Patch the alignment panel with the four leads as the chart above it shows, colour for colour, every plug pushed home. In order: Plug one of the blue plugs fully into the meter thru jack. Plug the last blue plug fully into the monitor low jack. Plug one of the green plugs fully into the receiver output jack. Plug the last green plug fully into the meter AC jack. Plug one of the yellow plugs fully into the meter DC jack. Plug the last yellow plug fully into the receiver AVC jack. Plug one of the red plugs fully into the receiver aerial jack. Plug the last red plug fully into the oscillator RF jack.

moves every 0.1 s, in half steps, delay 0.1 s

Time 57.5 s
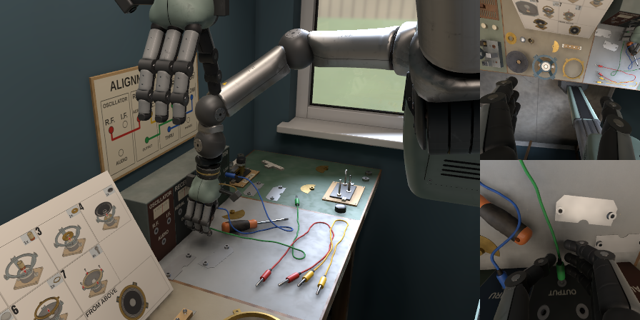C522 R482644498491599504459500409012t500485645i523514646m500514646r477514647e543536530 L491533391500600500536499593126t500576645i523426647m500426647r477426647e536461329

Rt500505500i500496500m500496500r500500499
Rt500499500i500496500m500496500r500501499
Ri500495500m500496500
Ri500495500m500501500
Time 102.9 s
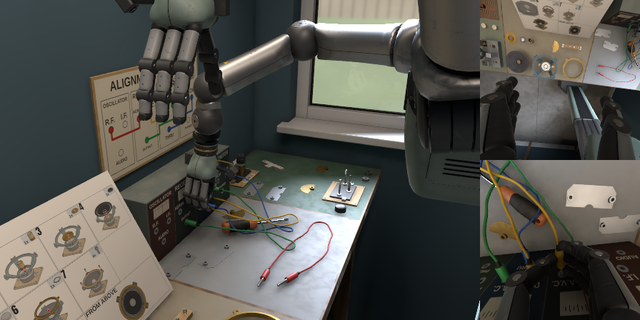C522 R481632506491600504455500411009t500487644i523508645m500513647r477511646e547531536 L491533391500600500536499593126t500576645i523426647m500426647r477426647e536461329

R514502493498496499500t500493501i500510502m500505500r500507501
R521502492500496497500t500493501i500508501m500504500r500507501
R521502492500496497500i500503500m500502500r500504501
R519500493500496497500t500499500r500501500
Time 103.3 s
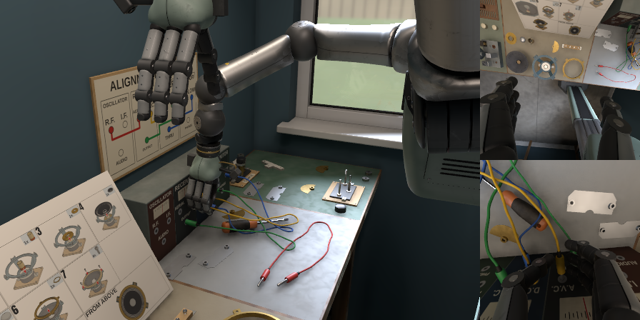C522 R483633505493600504457500410019t500481645i523517647m500518647r477518647e548531536 L491533391500600500536499593126t500576645i523426647m500426647r477426647e536461329

R517502493498496499500r500499500
R511502496498498499500
hold
hold
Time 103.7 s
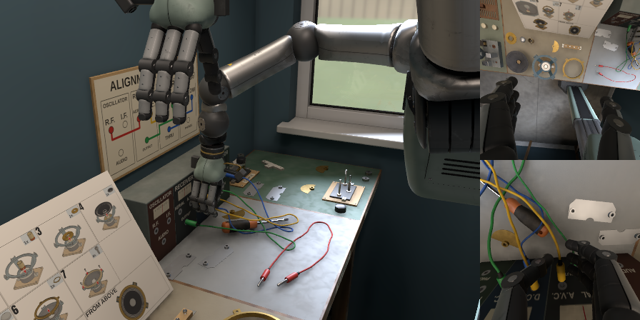C522 R486634504494600503459500409020t500480645i523517647m500518647r477518647e548532537 L491533391500600500536499593126t500576645i523426647m500426647r477426647e536461329

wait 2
Rt500503500i500497500m500496500r500496500
Rt500505500i500495500m500495500r500495500
Ri500495500m500495500r500495500
Rt500505500i500495500m500495500r500495500
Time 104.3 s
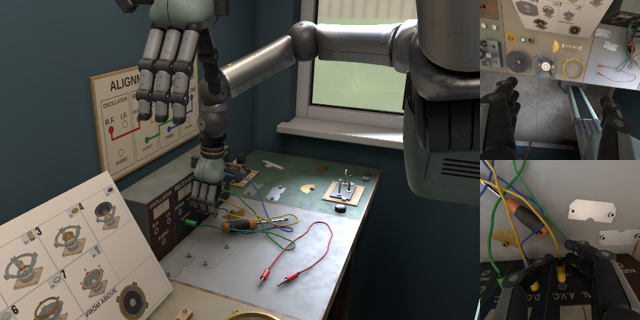C522 R486634504494600503459500409016t500482645i523515647m500515647r477515647e548532537 L491533391500600500536499593126t500576645i523426647m500426647r477426647e536461329

Rt500505500i500495500m500495500r500497500
Ri500495500m500495500r500500499
R502498501t500505500i500495500m500495500r500500499
Rt500499500i500495500m500495500
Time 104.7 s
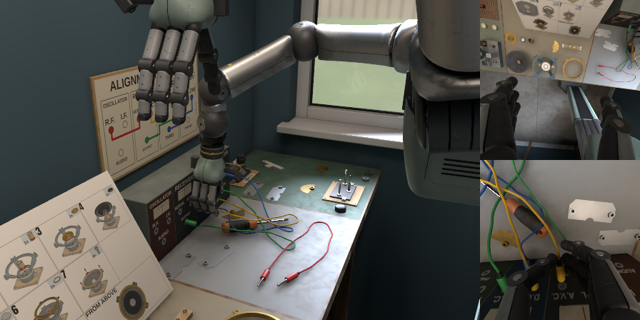C522 R486634504494600503459500409005t500487645i523509647m500510647r477513647e548532537 L491533391500600500536499593126t500576645i523426647m500426647r477426647e536461329

Rt500504499i500498499m500498499r500496499
Rt500510496i500496498m500494497r500492498
Rt500517492i500493496m500491495r500489496
Rt500517492r500489496
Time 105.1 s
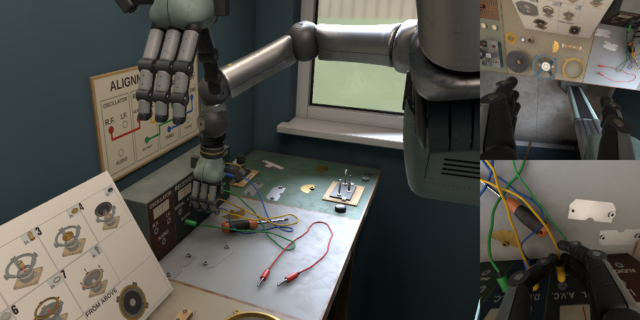C522 R486633504494600503459500409000t500490645i523505646m500508647r477512647e548532537 L491533391500600500536499593126t500576645i523426647m500426647r477426647e536461329

R499498502
R495498503t500514493
R491496508
R482496511
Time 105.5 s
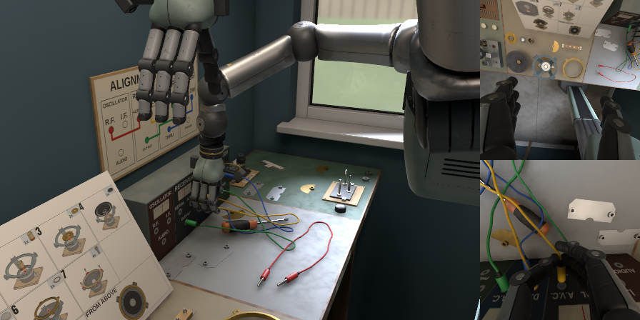C522 R486634504494600503460500408000t500492644i523502644m500508646r477512647e548532536 L491533390500600500536499593126t500576645i523426647m500426647r477426647e536461329

R478496513
R477496511
R473494513
R471494512
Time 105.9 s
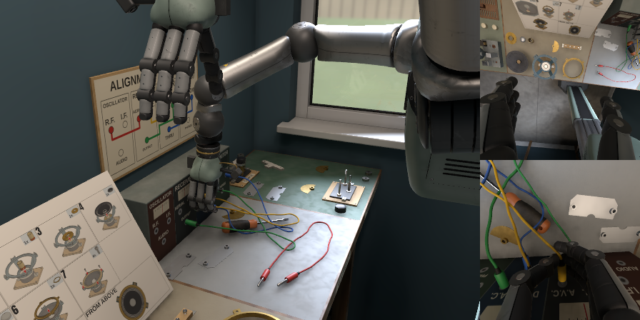C522 R484634505495600502460500408000t500493643i523500643m500507646r477512647e547532535 L492533391500600500536499593126t500576645i523426647m500426647r477426647e536461329

R471494512
R475492510
hold
hold
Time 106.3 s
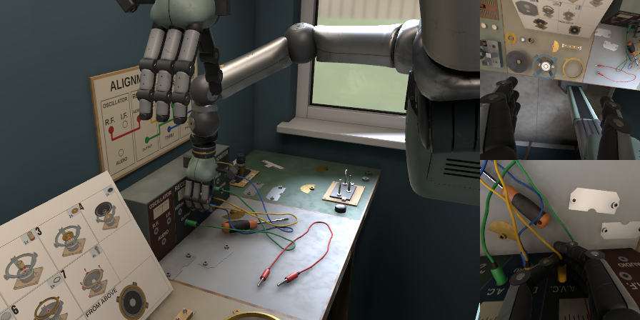C522 R481634506496600502460500408000t500493643i523500643m500507646r477512647e545533533 L491533391500600500536499593126t500576645i523426647m500426647r477426647e536461330

hold
hold
R493492502t500512494
R501490498t500506496i500505501m500497498r500494497
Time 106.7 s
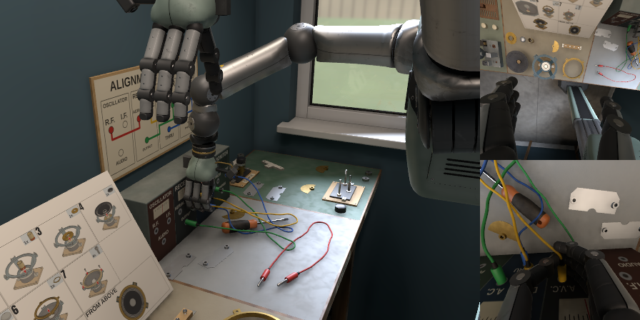C522 R481634506495600503460500408000t500493643i523500643m500507646r477512647e546533534 L491533391500600500536499593126t500576645i523426647m500426647r477426647e536461330

R503492497t500494500i500514503m500506500r500502499
R504488495t500486502i500520504m500513501r500508500
R511472494t500484502i500517503m500514501r500509500
R522460490500498500500t500486501i500510501m500510500
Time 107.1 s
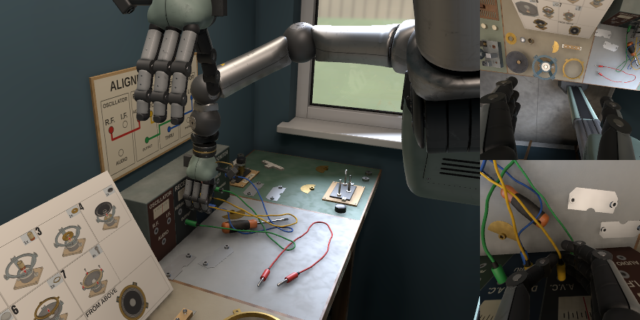C522 R481633506494600503459500409012t500485644i523514646m500515647r477516646e546532535 L491533391501600500536499593126t500576645i523426647m500426647r477426647e536461329

R541456477500490500500t500493501m500504500r500503500
R559458464498478499500t500498500e518468519
R565470450498462499500t500501500
R561484442500448497500
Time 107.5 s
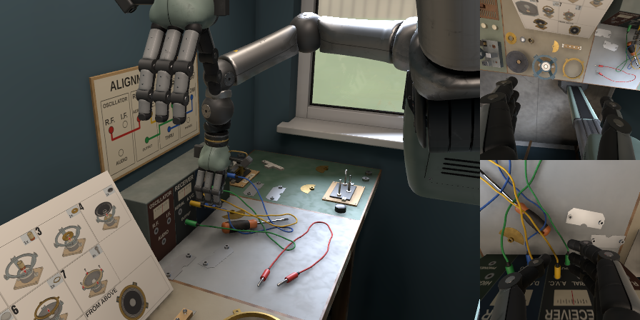C522 R493623498494600501475500403028t500476645i523521647m500521647r477521647e551525540 L491533391500600500536499593126t500576645i523426647m500426647r477426647e536461329

R556494442500440497500
R549498444500440497500
R547502446501440496500
R546504447501438496500
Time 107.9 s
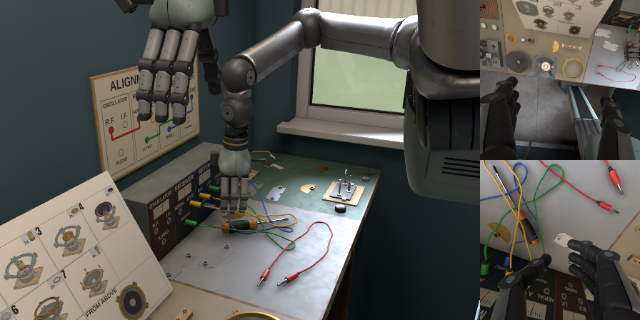C522 R504623486496600500520501402027t500477645i523521647m500521647r477521647e550524538 L491533391500600500536499593126t500576645i523426647m500426647r477426647e536461329

R545510452500440497500
R544518453500440497500e483500480
R541526453500440497500e477502472
R539534455500440497500
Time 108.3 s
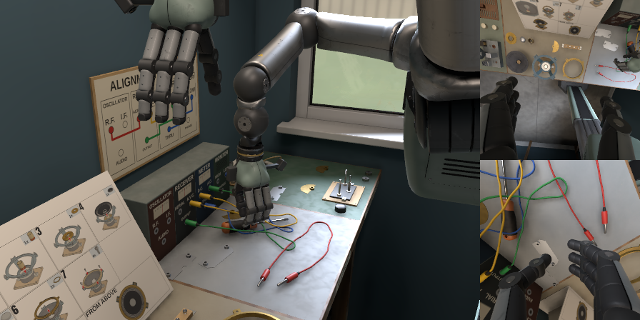C522 R512626476498600499557500418027t500477645i523521647m500521647r477521647e548524536 L491533391500600500536499593126t500576645i523426647m500426647r477426647e536461329

R539548455500440497500
R538558459503442497500
R533556465503452500500
R528550471500464500500
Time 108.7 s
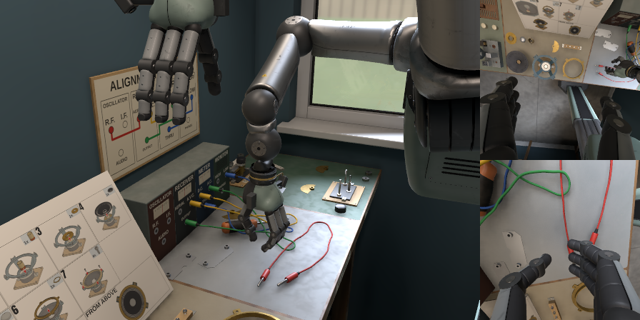C522 R520637467500600500587500450027t500477645i523521647m500521647r477521647e542528529 L491533391500600500536499593126t500576645i523426647m500426647r477426647e536461329

R519534482500482500500
R512522492
R505510497
hold
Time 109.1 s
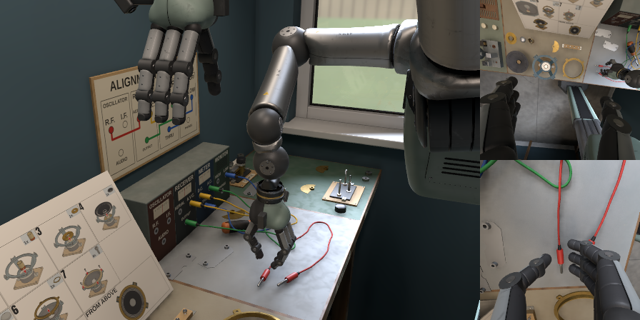C522 R523644463500600500592500461027t500477645i523521647m500521647r477521647e539534524 L491533390500600500536499593126t500576645i523426647m500426647r477426647e536461329

R503498500
hold
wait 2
R498510496
R497522492
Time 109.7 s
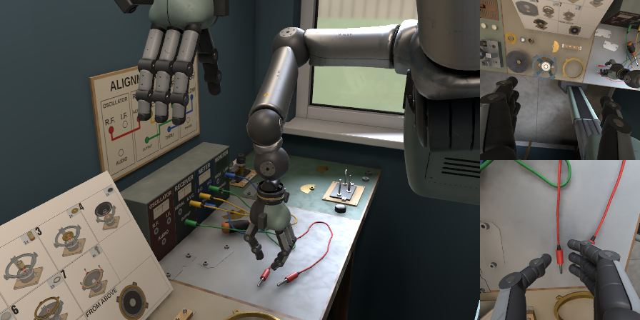C522 R523645463500600500592500460027t500477645i523521647m500521647r477521647e539534524 L491533391500600500536499593126t500576645i523426647m500426647r477426647e536461329

R497532492
R498536496499500502500
R501530498
R503518500
